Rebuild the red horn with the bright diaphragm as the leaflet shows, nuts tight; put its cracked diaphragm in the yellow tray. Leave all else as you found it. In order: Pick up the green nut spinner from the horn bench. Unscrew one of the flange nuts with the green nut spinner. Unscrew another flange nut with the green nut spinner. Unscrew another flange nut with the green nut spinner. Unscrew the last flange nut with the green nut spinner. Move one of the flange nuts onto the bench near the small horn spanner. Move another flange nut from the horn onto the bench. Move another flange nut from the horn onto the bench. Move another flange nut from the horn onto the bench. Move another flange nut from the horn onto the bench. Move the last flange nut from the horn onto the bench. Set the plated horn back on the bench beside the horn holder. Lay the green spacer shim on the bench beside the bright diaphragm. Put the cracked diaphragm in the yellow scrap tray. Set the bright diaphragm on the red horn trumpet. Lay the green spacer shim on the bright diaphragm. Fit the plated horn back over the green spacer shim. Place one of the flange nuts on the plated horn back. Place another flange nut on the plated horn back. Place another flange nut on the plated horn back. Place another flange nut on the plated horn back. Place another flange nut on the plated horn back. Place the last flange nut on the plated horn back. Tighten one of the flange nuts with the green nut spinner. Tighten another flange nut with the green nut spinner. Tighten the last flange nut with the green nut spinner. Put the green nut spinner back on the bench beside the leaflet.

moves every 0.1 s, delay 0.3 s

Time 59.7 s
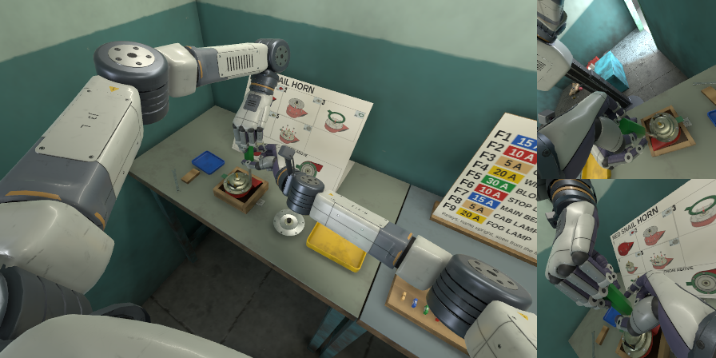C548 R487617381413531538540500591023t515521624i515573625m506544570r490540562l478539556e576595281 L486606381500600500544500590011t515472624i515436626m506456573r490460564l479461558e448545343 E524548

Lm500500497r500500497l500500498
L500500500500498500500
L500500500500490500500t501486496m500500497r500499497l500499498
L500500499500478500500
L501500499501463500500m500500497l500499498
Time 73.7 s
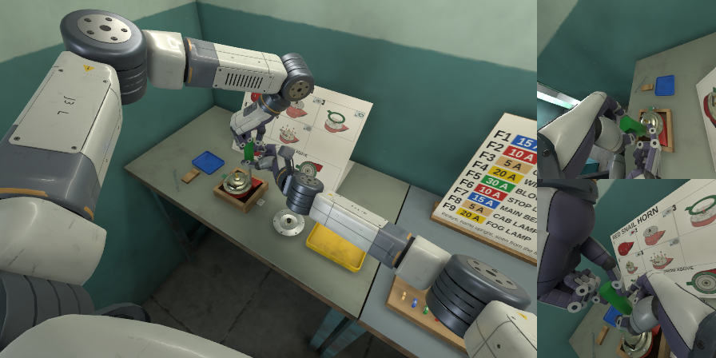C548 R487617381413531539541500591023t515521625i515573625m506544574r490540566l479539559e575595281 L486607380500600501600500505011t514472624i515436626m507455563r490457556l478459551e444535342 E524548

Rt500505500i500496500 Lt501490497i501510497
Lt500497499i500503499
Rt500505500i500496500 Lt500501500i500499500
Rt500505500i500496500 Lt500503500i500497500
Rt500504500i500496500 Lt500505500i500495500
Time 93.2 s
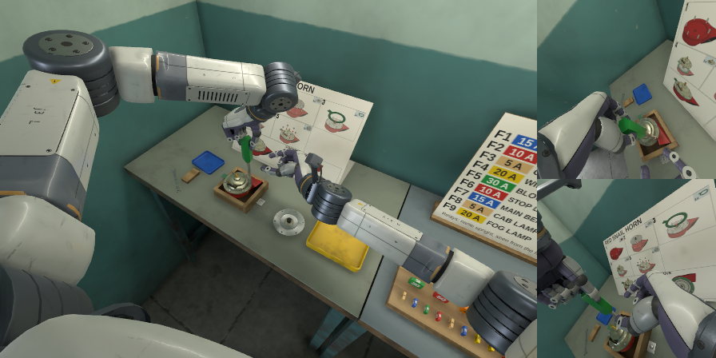C548 R501617375413531538540500591023t515521624i515573625m506544574r490540566l478539559e589596275 L485606382500600500585500447012t515473624i516437625m507455563r490457556l478458551e430540340 E524548

hold
hold
hold
hold
hold
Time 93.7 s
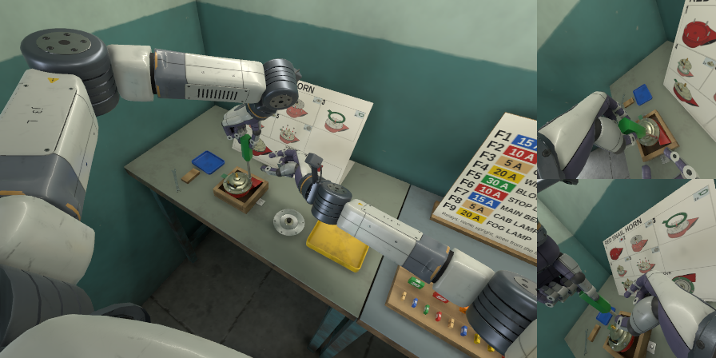C548 R500617375413531538540500591023t515521624i515573625m506544574r490540566l478539559e589596275 L485605382500600500585500447012t515473624i516437625m507455563r490457556l478458551e430540340 E524548

hold
hold
hold
hold
hold
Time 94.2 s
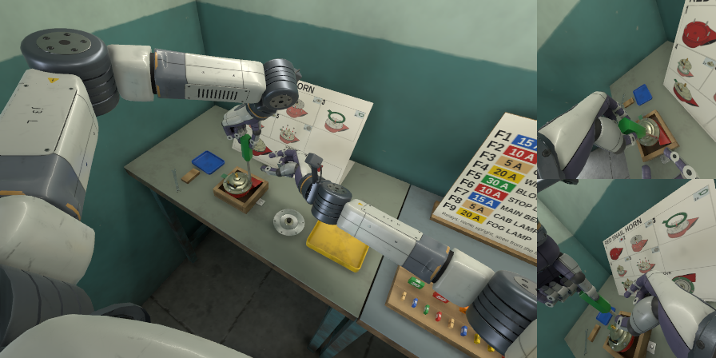C548 R500617375413531538540500591023t515521624i515573625m506544574r490540566l478539559e589596275 L485605382500600500585500447012t515473624i516437625m507455563r490457556l478458551e430539340 E524548

hold
L500499499
L501499498
hold
hold
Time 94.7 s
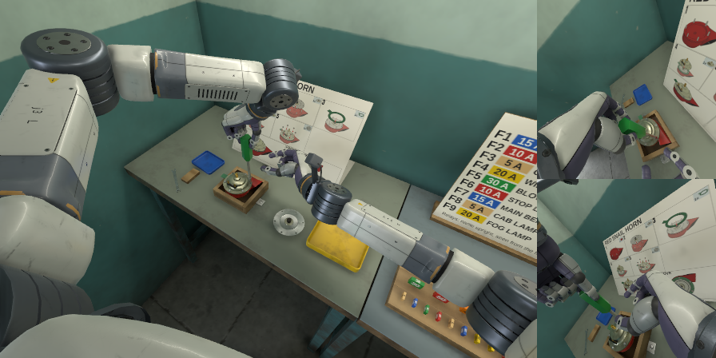C548 R500617375413531538540500591023t515521624i515573625m506544574r490540566l478539559e589596275 L485605382500600500585500447012t515473624i516437625m507455563r490457556l478458551e430539340 E524548

L500500500
hold
hold
hold
hold
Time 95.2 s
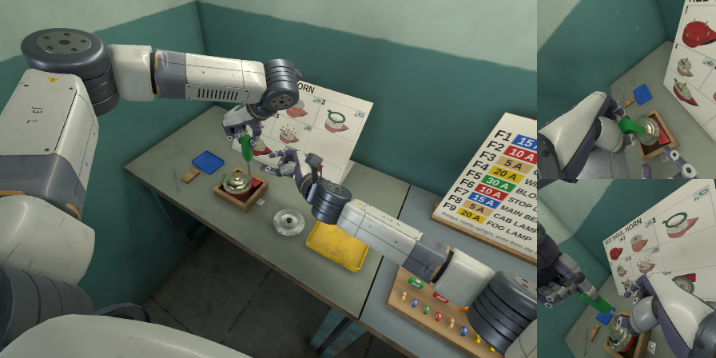C548 R500617375413531538540500591023t515521624i515573625m506544574r490540566l478539559e589596275 L485605381500600500585500447012t515473624i516437625m507455563r490457556l478458551e430539340 E524548

hold
L500500499
hold
L500500499
hold
hold
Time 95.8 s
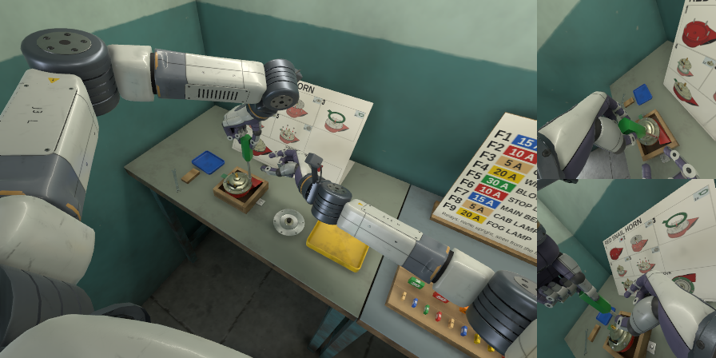C548 R500617375413531538540500591023t515521624i515573625m506544574r490540566l478539559e589596275 L485605381500600500585500447012t515473624i516437625m507455563r490457556l478458551e430539340 E524548

hold
Lt503487497
hold
L500499499
hold
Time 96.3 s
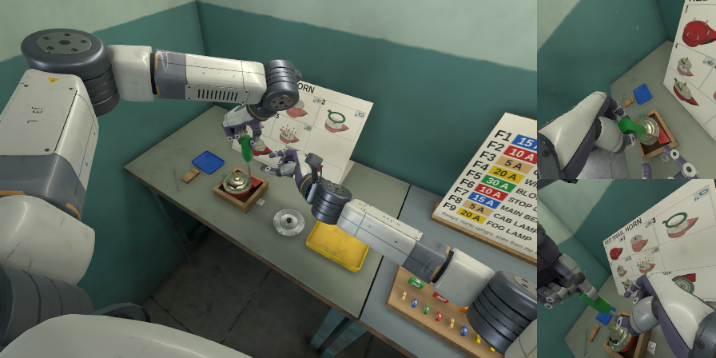C548 R500617375413531538540500591023t515521624i515573625m506544574r490540566l478539559e589596275 L485605381500600500585500447012t515473624i516437625m507455563r490457556l478458551e430540340 E524548

L501499499
L501500500t500488497i501511497
R500500499
R499500498 L500499500
R499500498 L499498500
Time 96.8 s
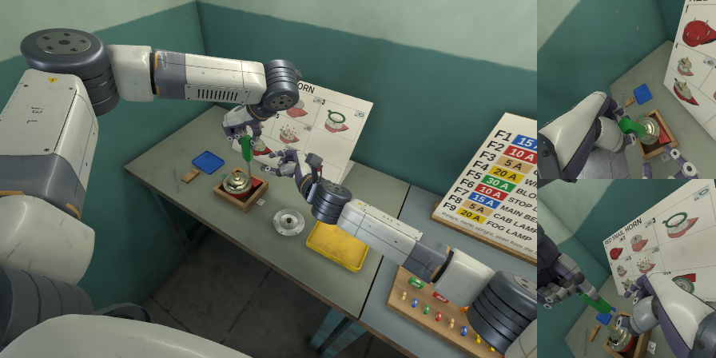C548 R500617375413531538540500591023t515521624i515573625m506544574r490540566l478539559e589596275 L485605381500600500585500447012t517472624i516436625m507455563r490457556l478458551e430539340 E524548

R498500498 L499497500
R498500497 L500495500
R498500496 L501493500500503500500
R498500496 L503492499500515500500
R498500496 L504493498500529501500e483491494
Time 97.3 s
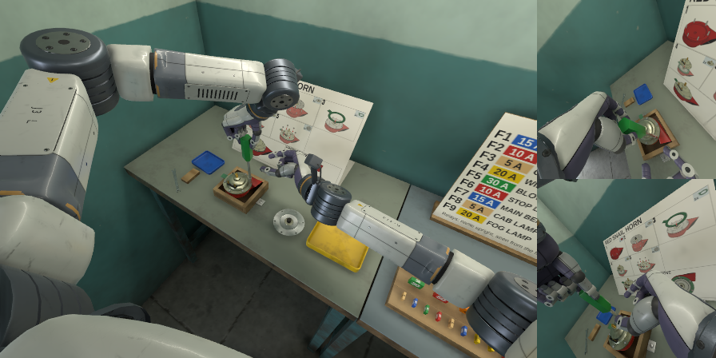C548 R500617374413531539541500591023t515521624i515573625m506544574r490540566l478539559e589596275 L485604381500600500585500447012t516472624i515436625m507455563r490457556l478458551e430539340 E524548

R497499496 L503496497500544501500e469493489
R497499496 L502499496500554500500e456497483
R496500496e502499500 L500500495500559499500e448503477
R496500495 L500499494500559499500e449506474
R497500496 L500499494500557500500e455508474
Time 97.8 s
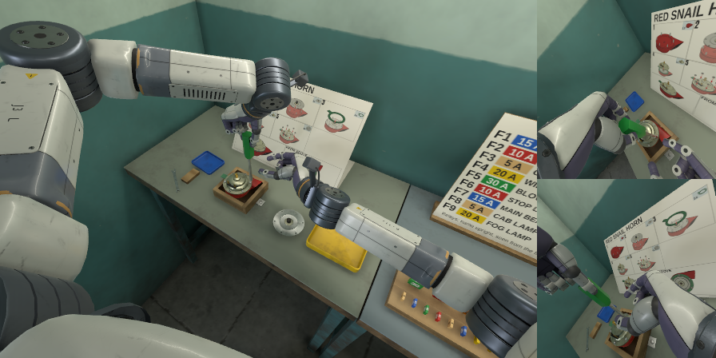C548 R499617372413531539541500591023t515521624i515573625m506544574r490540566l478539559e589597274 L486602380499600500559501420012t516472624i515436625m507455563r490457556l478458551e423537338 E524548

R498500496 L500500495500554500500e465505477
R499500497500499500500 L500500496500549499500e474502481
R499500497 L500499497500543499500t500488497
R499500497 L499499497500540499500
R498500497 L499500497500539499500
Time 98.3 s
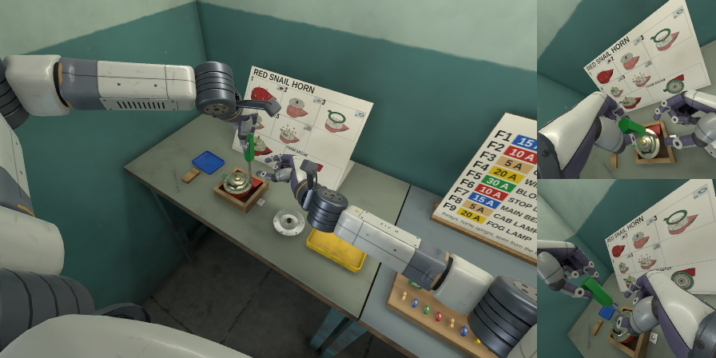C548 R498617370413531539541500591023t515521624i515573625m506544574r490540566l478539559e590597274 L487601377499600500463500407012t516472624i515436625m507455563r490457556l478458551e401539326 E524548

R498500498 L498500497500539499500
R498500498 L498500496500539500500e506502505
R499500497 L498499496500541500500
R499500497 L499499496500544500500
R499500497 L498500495499548500500
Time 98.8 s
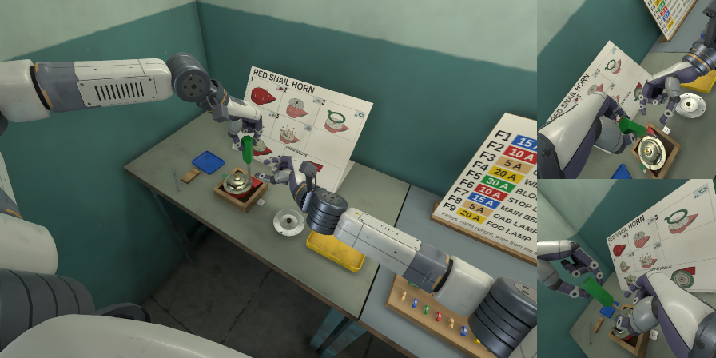C548 R497617368413531538540500592023t515521624i515573625m506544574r490540566l478539559e590598273 L486601376500600501411500455012t516472624i515436625m507455563r490457556l478458551e395541322 E524548

R499500498 L497500495499553500500e531505522
R499501498 L496500495500558500500e538503524
R499501498 L496500495500560500500e544501524
R499500498 L495502495500561500500e546502522
R499499498 L494503496500561501500e546502519
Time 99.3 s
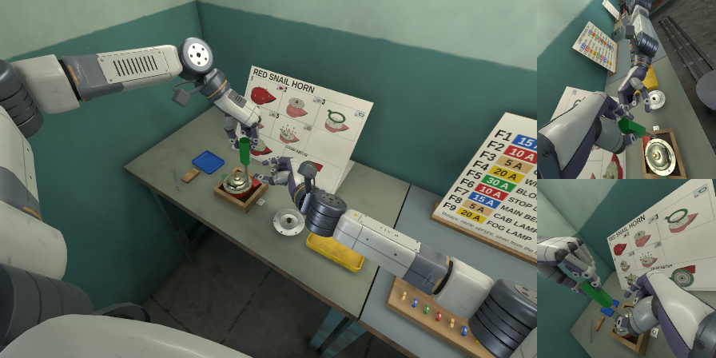C548 R496617367413531538540500592023t515521624i515573625m506544574r490540566l478539559e590598273 L485601373500600500406500533012t515472624i515436625m507455563r490457556l478458551e405544330 E524548

L493503497500558501500e543500516
L494502499500546501500e530498509
L496501500500531502500e520497505
L497501500500516502500
L499500500500506501500
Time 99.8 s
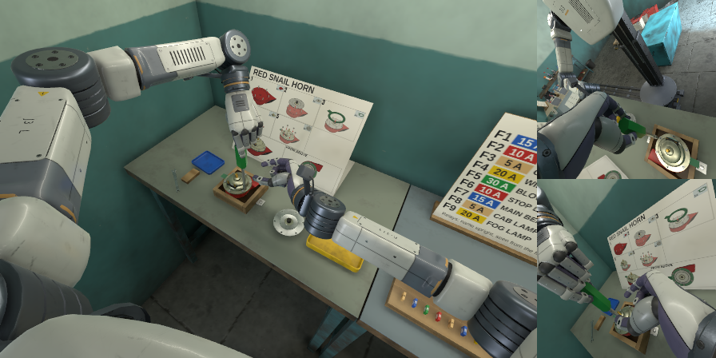C548 R495617366413531538540500592023t515521624i515573625m506544574r490540566l478539559e590599272 L482602371502600500474501596012t515472624i515436625m507455563r490457556l478458551e426545340 E524548

hold
hold
hold
L499502502501501501500t500488497
L499504503500502501500
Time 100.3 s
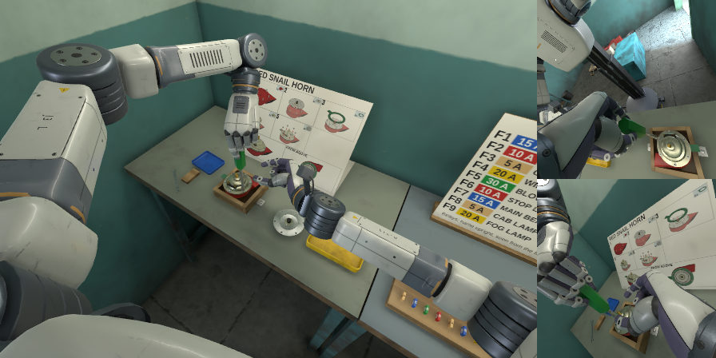C548 R495617366413531538540500592023t515521624i515573625m506544574r490540566l478539559e590599272 L481603371500600499512501599012t515472624i515436625m507455563r490457556l478458551e431544341 E524548

L499503502
hold
hold
hold
hold
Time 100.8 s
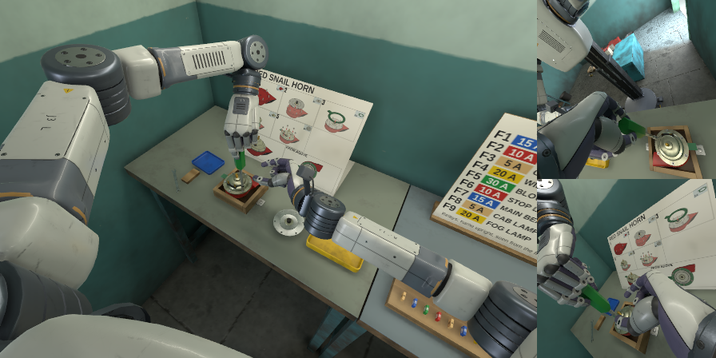C548 R495617366413531538540500592023t515521624i515573625m506544574r490540566l478539559e590599272 L481604372499600499514501599011t515472624i515436625m507455563r490457556l478458551e432545341 E524548

L500500499
L500502499
L500503500
L500503501
L500503501
hold
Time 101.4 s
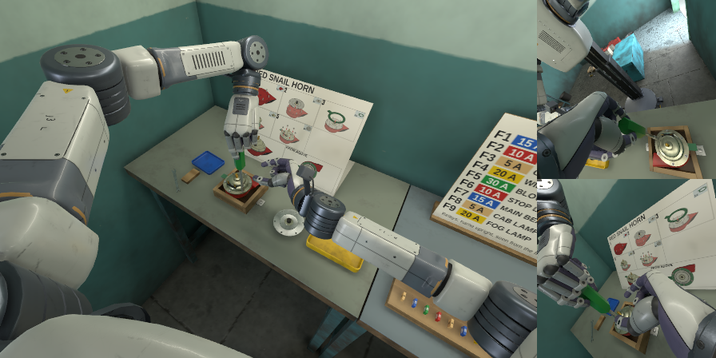C548 R495617366413531538540500592023t515521624i515573625m506544574r490540566l478539559e590599272 L481604372499600499514501599011t515472624i515436625m507455563r490457556l478458551e432545341 E524548

hold
hold
L500501499
L500502499
L500503500
L500503501
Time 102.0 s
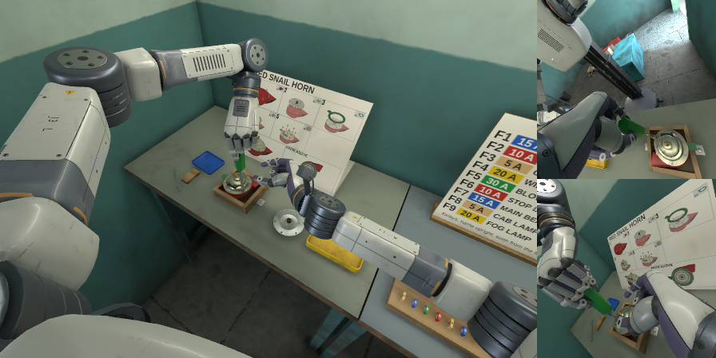C548 R495617366413531538540500592023t515521624i515573625m506544574r490540566l478539559e590599272 L481605372499600499514501599011t515472624i515436625m507455563r490457556l478458551e432545341 E524548

hold
hold
L499500500
L499498500
hold
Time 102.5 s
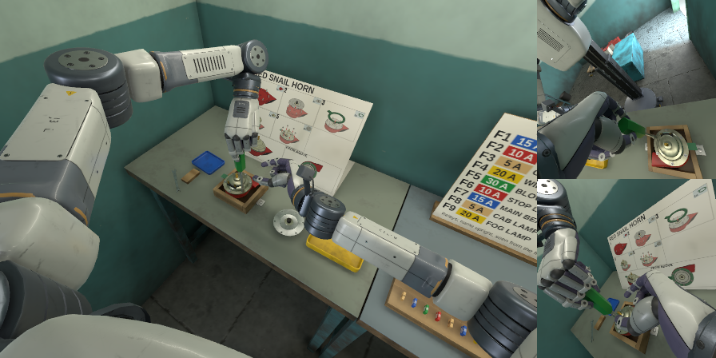C547 R495617366413531538540500592023t515521624i515573625m506544574r490540566l478539559e590599272 L481606372500600499514501599011t514472624i515436625m507455563r490457556l478458551e432546342 E524548

L500499501
hold
hold
hold
L500499500
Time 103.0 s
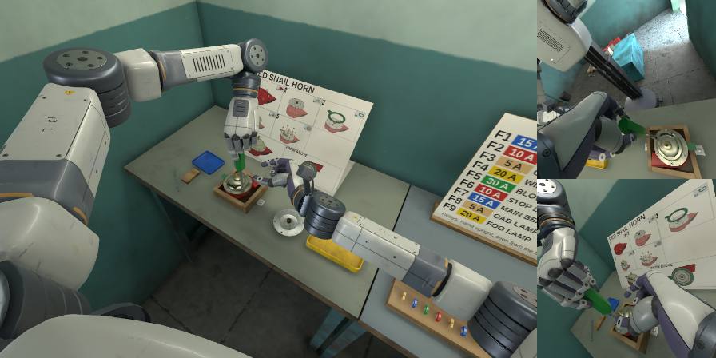C548 R495617366413531538540500592023t515521624i515573625m506544574r490540566l478539559e590599272 L480606372499600499514501599011t514472624i515436625m507455563r490457556l478458551e432546341 E524548

L500498499
hold
L500500500
hold
hold
hold
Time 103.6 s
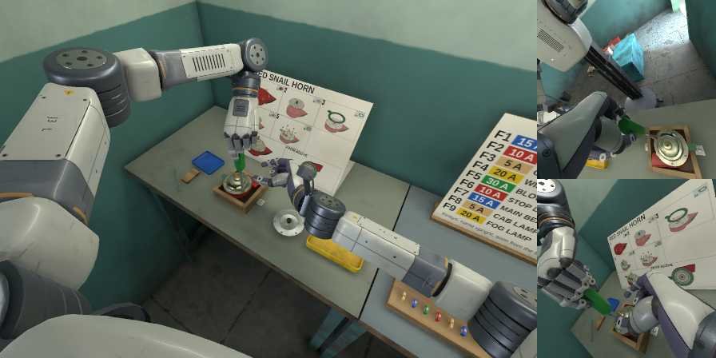C548 R495617366413531538540500592023t515521624i515573625m506544574r490540566l478539559e590599272 L480605372499600499514501599011t514472624i515436625m507455563r490457556l478458551e432546341 E524548

L500501499
L500502499
L500502500
L500502501
hold
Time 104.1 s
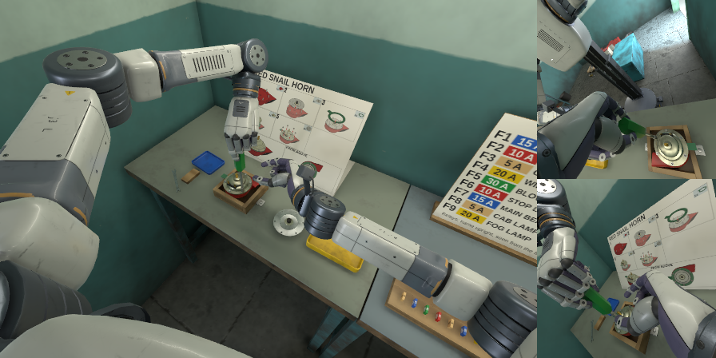C548 R495617366413531538540500592023t515521624i515573625m506544574r490540566l478539559e590599272 L480606372499600499514501599011t514472624i515436625m507455563r490457556l478458551e432546341 E524548

L500502500
hold
hold
L500499500501490500500t502486496i502514496
L501500500501479500500t503483495i503517495e488498497
L500500500500464500500i503517494
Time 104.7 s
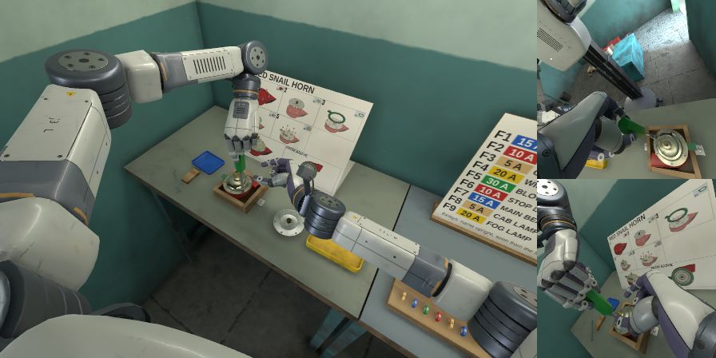C548 R495617366413531538540500592023t515521624i515573625m506544574r490540566l478539559e590599272 L480607372499600499514501599011t514472624i515436625m507455563r490457556l478458551e432546341 E524548

L500500501500452499500t502481494i503519494
L499500501500445499500e455502484
L500500500501444500500
L500500500501443500500e452496476
L501500501501444499500
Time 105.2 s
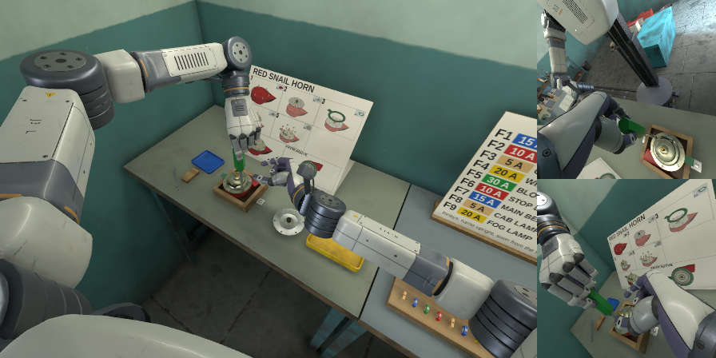C548 R495616366413531538540500592023t515521624i515573625m506544574r490540566l478539559e590598272 L481606372499600499468500595011t515472624i515437625m507455563r490457556l478458551e423546339 E524548

L500500501500444499500
L500500501500446499500e465495474
L499500501501452500500e475489479
L500500500501457500500
L500500500501460500500
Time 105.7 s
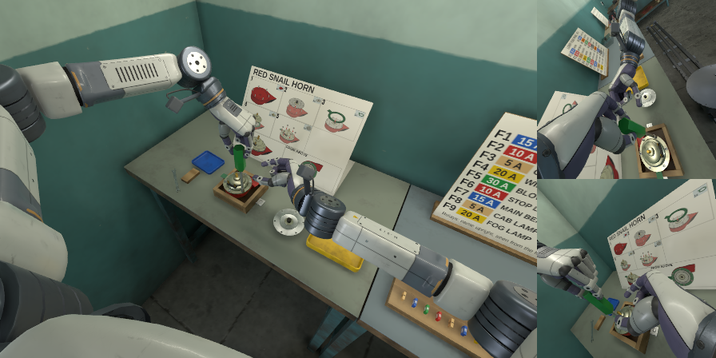C548 R495617366413531538540500592023t515521624i515573625m506544574r490540566l478539559e590599272 L481606373499600500403500525011t515472624i515436625m507455563r490457556l478458551e401545327 E524548

L500500500500462500500
L500500500500463500500
L500500500500463500500
R497500501 L499500501500461500500
R494500503 L499500502500458500500
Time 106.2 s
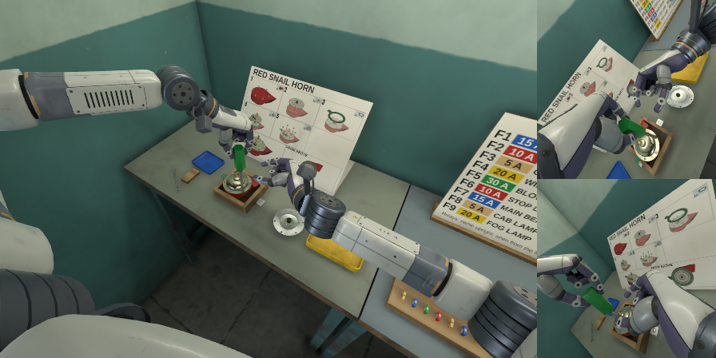C547 R495617366413531538540500592023t515521624i515573625m506544574r490540566l478539559e590599272 L481606373499600500413499451011t515472624i515436625m507455563r490457556l478458551e391542319 E524548

R490500505 L500500502501455500500
R484500507 L500500501501450500500
R479500509 L500500500500446500500
R477500511e477498511 L499500500500443500500e544494529
R479500510e479497511 L499500500500443501500
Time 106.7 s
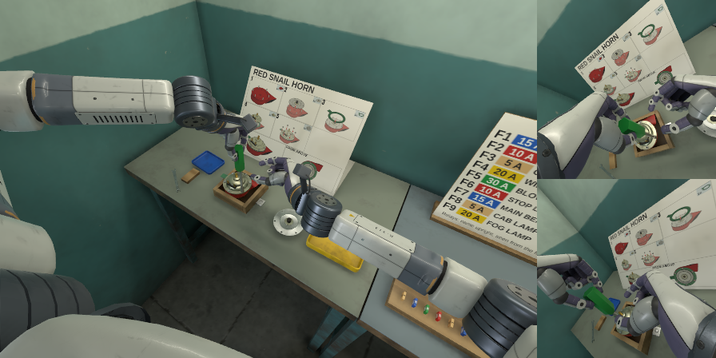C547 R493617367413531538540500592023t515521624i515573625m506544574r490540566l478539559e588599273 L480606373500600500467500406011t515472624i515436625m507455563r490457556l478458551e395541322 E524548

R484500508e484498508 L499500500499443501500
R490500504e490500504 L500500499499444500500
Re495499502 L500500498499443500500e545493516
R498499500 L501500498499444501500e544480511
L501500499499443501500e543479508
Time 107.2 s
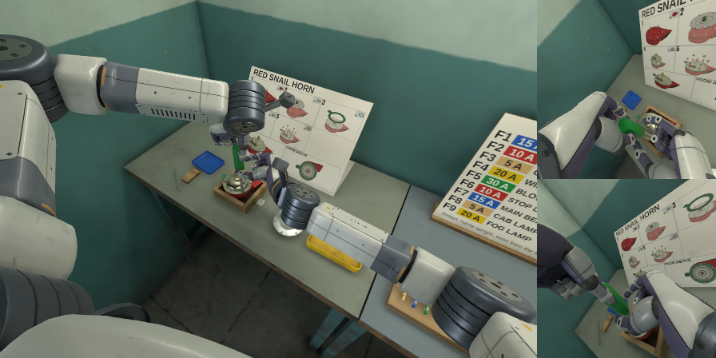C548 R483617372413531538540500592023t515521624i515573625m506544574r490540566l478539559e577599278 L480606373501600501560500420011t515472624i515436626m507455563r490457556l478458551e415539335 E524548

L501499499499452500500e530489505
L500499500499472500500
L499500500
L500500499500499499500
hold
